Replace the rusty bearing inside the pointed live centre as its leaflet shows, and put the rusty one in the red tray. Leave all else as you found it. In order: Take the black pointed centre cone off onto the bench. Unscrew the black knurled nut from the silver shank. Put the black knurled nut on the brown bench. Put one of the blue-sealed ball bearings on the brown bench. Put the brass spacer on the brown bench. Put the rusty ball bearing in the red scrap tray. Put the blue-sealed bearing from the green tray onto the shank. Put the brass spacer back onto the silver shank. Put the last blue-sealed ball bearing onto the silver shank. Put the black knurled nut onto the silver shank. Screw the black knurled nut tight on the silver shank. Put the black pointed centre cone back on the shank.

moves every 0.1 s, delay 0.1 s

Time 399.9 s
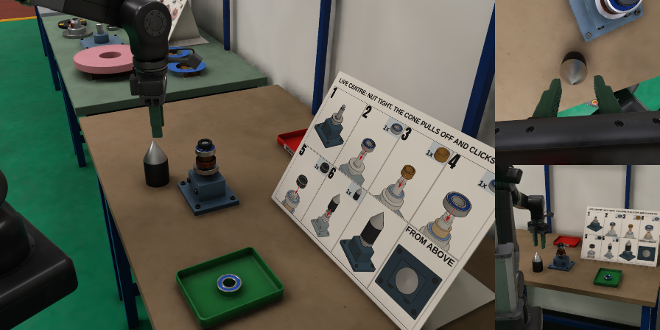C531 R452616474501600501498501400043e380512439

R522488489500555501500
R522491489500556500500
R521493489499556500500
R521496489500555500500
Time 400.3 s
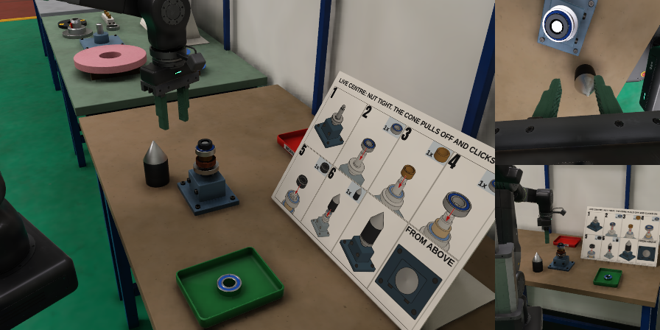C531 R462610470500600501426500433043e384512440

R521499489500555500500
R521502489500556500500
R520506489499554499500
R517513491499544499500
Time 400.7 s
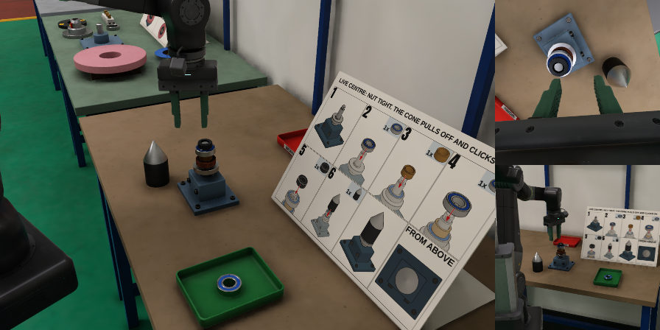C531 R471609465499600501400499510043e390514442

R511519494500531500500
R505519497500516500500
R501514499500505499500
R499507500
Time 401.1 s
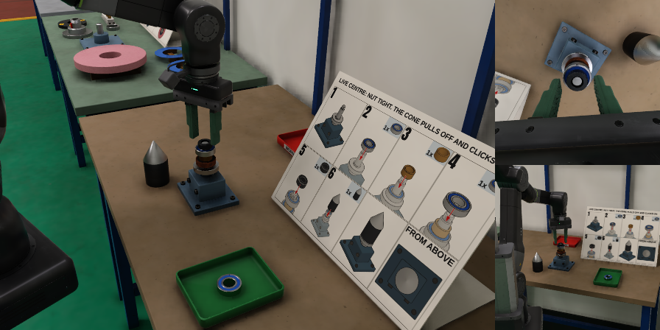C531 R477616462499600500416500555043e397515444

hold
R499500500500500500500
hold
hold
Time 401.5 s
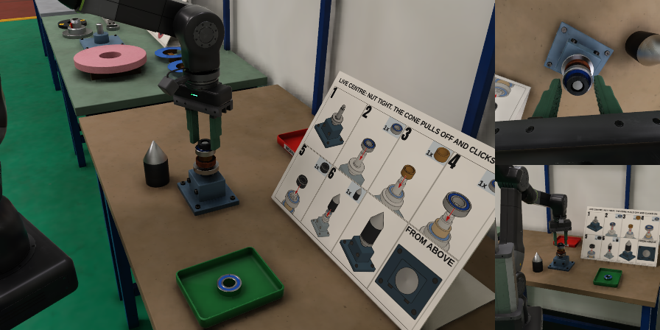C531 R477618462500600500417500555043e398516444

R499500500
R499501500500500500460
R499501500500500500460
R499500500500500500460
R499499500
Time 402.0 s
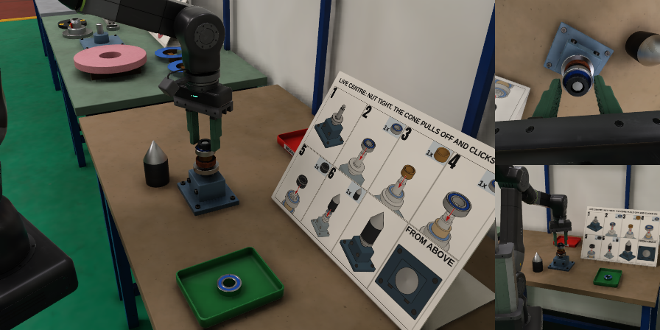C531 R477619462500600500417500556043e398516444

hold
hold
R499499500500500500468
hold
R499499500500497500500
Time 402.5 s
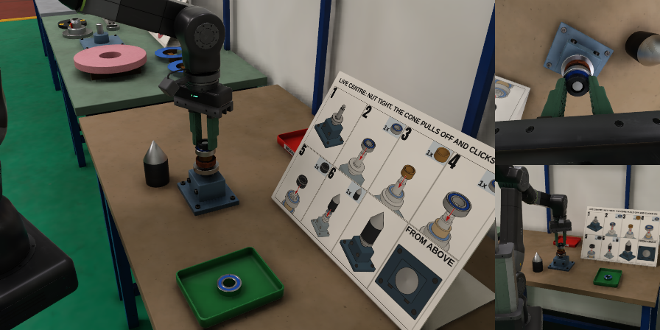C531 R477619462500600500417500556028e398516444

R499499500500484500500
R499499500500469500500
R499499500500455500500
R499499500500447500500
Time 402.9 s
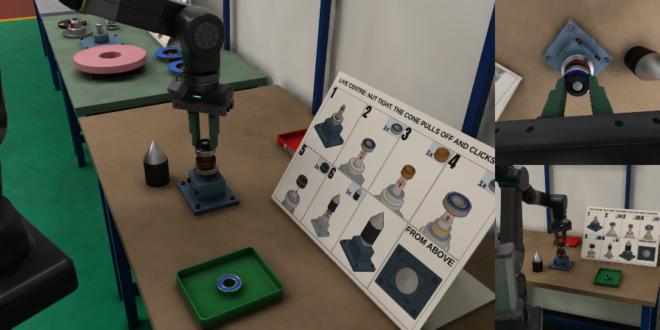C531 R477619462500600500404500528028e398516444

R499499500500444500500
R499499500500444500500
R499499500500444500500
R499499500500444500500
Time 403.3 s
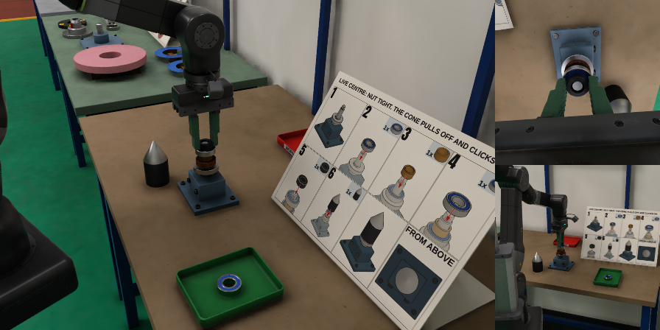C531 R477619462500600500414500448028e398516444

R499499500500443500500
R499499500500443500500
R499499500500444500500
R499499500500444500500
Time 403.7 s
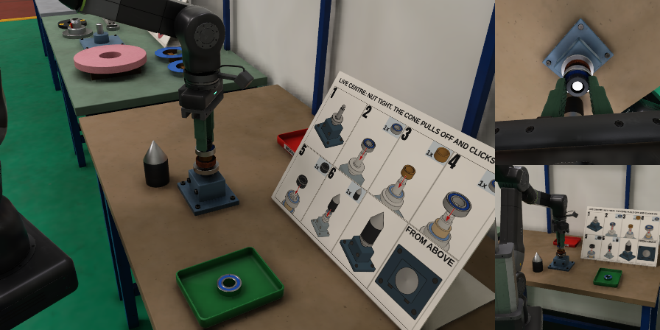C531 R477619462500600500482500402028e398516444

R499499500500444500500
R499499500500444500500
R499499500500443500500
R499499500500443500500
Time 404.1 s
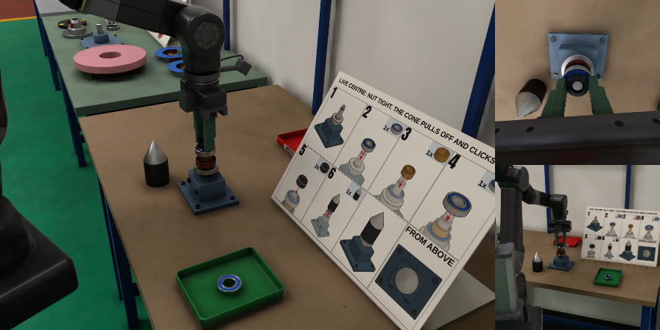C531 R477619462500600500560500420028e398516444

R499499500500444500500
R499499500500444500500
R499499500500444500500
R499499500500444500500
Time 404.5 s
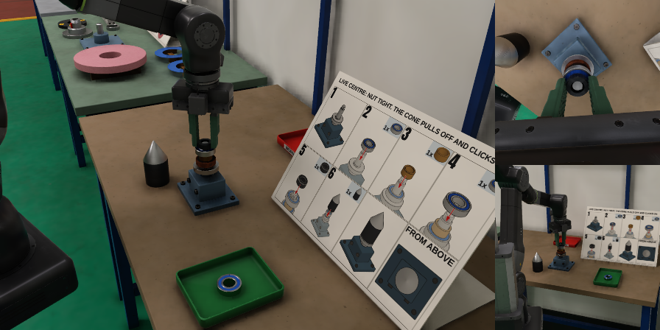C531 R477619462500600500600500491028e398516444

R499499500500443500500
R499499500500443500500
R499499500500444500500
R499499500500445500500
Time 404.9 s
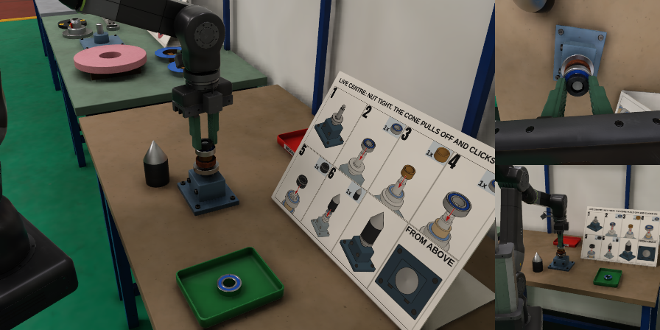C531 R477619462500600500573500568028e398516444

R499499500500451500500
R499499500500461500500
R499499500500477500500
hold
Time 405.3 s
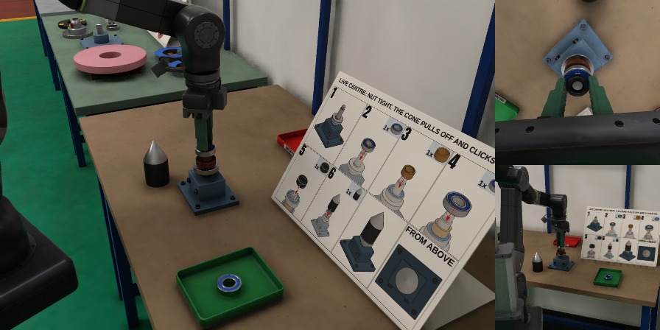C531 R477619462500600500517500599028e398516444

hold
hold
R499499500500500500515
R499499500500500500510
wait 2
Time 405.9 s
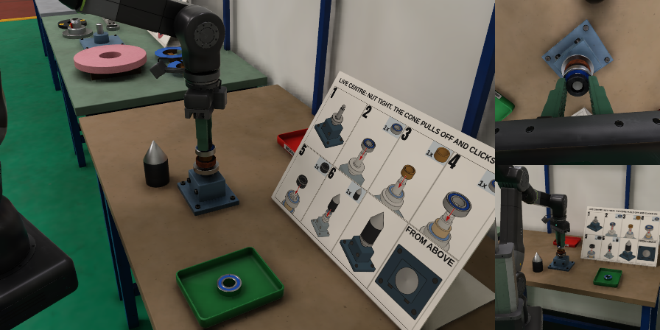C531 R477619462500600500514500599032e398516444

hold
hold
R499500500500508500500
R499500500500523500500
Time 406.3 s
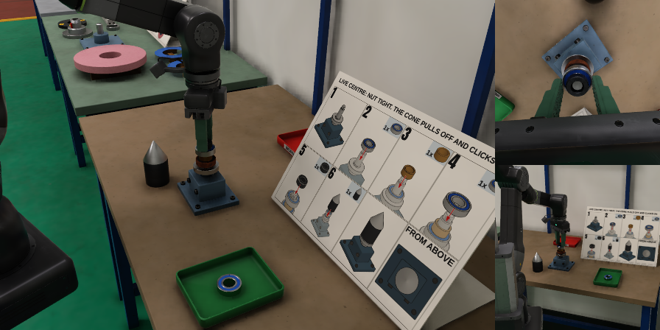C531 R477619462500600500515500599038e398516444

R499500500500538500500
R499499500500549500500
R500499500500554500500
R500499500500556499500
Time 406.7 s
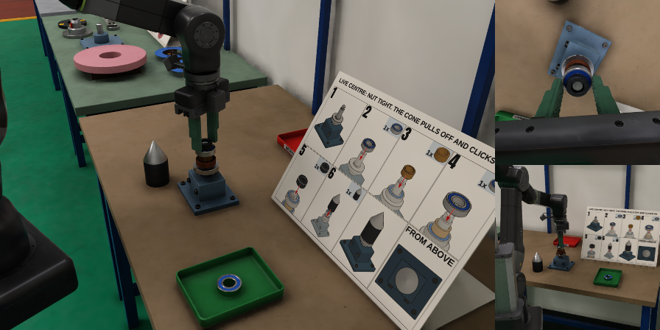C531 R477619462500600500568500573038e398516444

R499500500500557500500
R498499500500556500500
R499499500500556500500
R499499500500556500500
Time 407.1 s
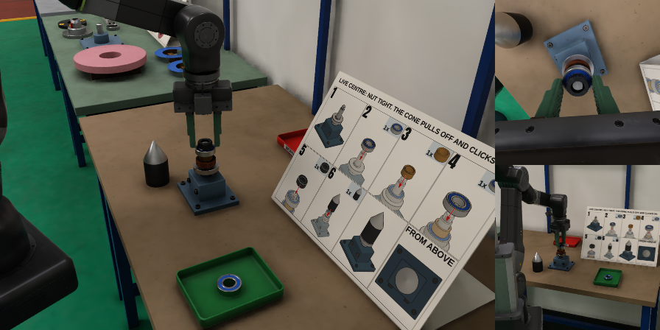C531 R477619462500600500600500499038e398516444

R499500500500556500500
R499500500500557500500
R499500500500557500500
R499499500500556500500
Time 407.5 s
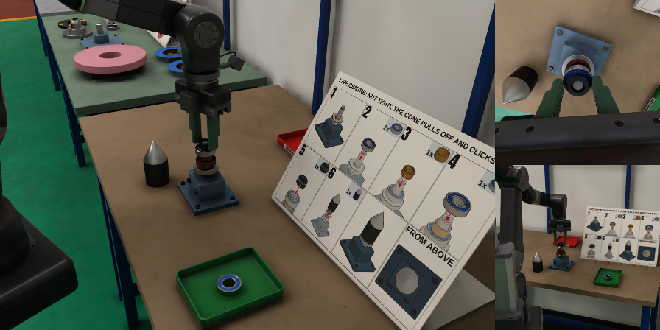C531 R477619462500600500566500424038e398516444

R499499500500556500500
R499499500501556500500
R500500500501556500500
R500500499500556500500
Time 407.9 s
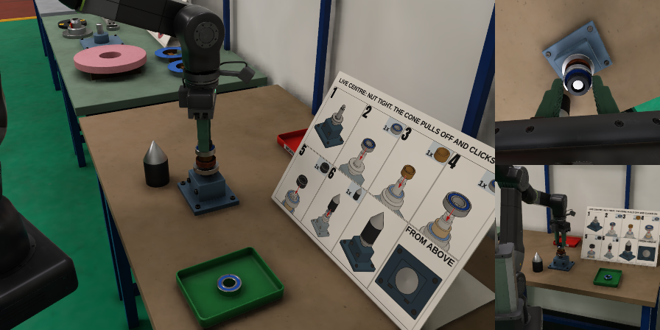C531 R477619462500600500488500401038e398516444

R499500499500556500500
R499499500500557500500
R499499500500557500500
R499499500500556500500
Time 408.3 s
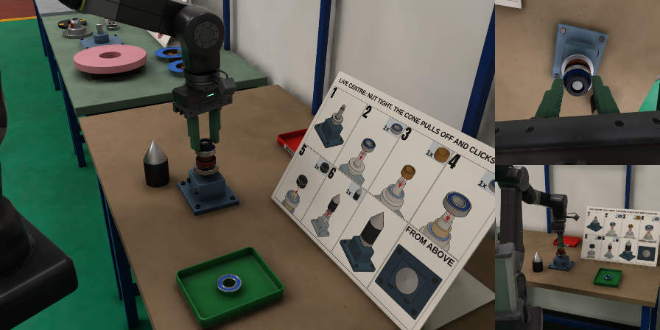C531 R477619462500600500418500443038e398516444

R499499500500556500500
R499499500500556500500
R499500500500552500500
R499500500500545500500
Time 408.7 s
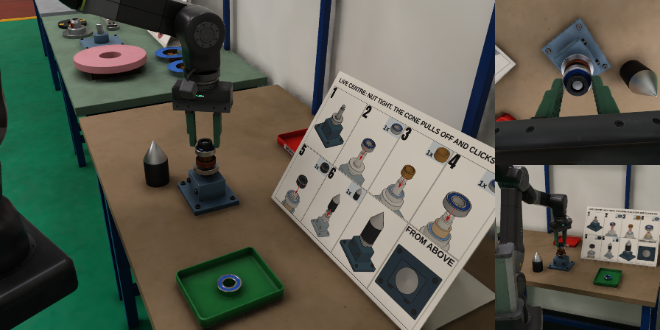C531 R477619462500600500402500521038e398516444

R499500500500531500500
R499499500500514500500
hold
R499499500500500499500
